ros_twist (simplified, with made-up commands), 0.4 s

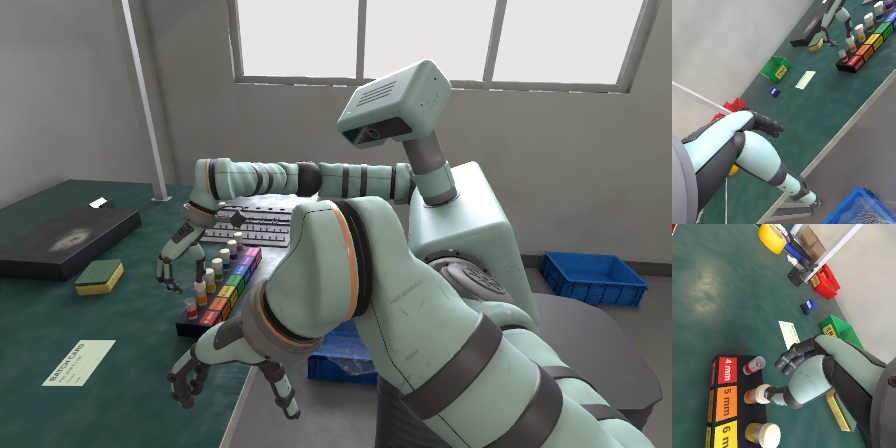R 604 142 89, -5 -5 -100, 64 76 -7, 27, tips 13 20 104, 20 59 105, 5 60 105. L 354 434 194, 0 0 -100, -100 0 0, 81, tips 13 10 103, 18 -89 104, 3 -90 105. Base. Camera 224 648 494, 17 -88 -44, -98 -19 1

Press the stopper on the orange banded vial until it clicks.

right_twist: {linear: {x: -0.002, y: -0.001, z: -0.019}, angular: {x: 0.00, y: 0.00, z: 0.00}}
right_gripper: {position: 0.027}
right_thumb: {thumb_x: 0.000, thumb_y: 0.000, thumb_z: 0.000}
right_index: {index_x: 0.000, index_y: 0.000, index_z: 0.000}
right_middle: {middle_x: 0.000, middle_y: 0.000, middle_z: 0.000}
left_twist: {linear: {x: 0.000, y: 0.000, z: 0.000}, angular: {x: 0.00, y: 0.00, z: 0.00}}
left_gripper: {position: 0.081}
left_thumb: {thumb_x: 0.000, thumb_y: 0.000, thumb_z: 0.000}
left_index: {index_x: 0.000, index_y: 0.000, index_z: 0.000}
left_middle: {middle_x: 0.000, middle_y: 0.000, middle_z: 0.000}
cmd_vel: {linear: {x: 0.000, y: 0.000}, angular: {z: 0.000}}
